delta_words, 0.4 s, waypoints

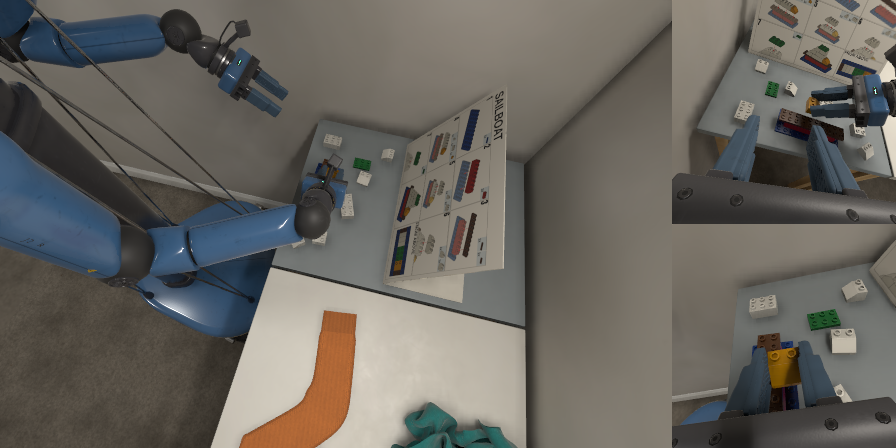R 24 677 435, 20 55 81, 97 0 -24, 31. L -106 562 552, 80 56 -22, -18 -12 -98, 50. Base. Camera 1512, 4 91 40, 100 -5 0

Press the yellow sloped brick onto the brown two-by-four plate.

R left 40 down 7 near 51 cw 3 close 31 L right 0 tipaway 0 B500499500
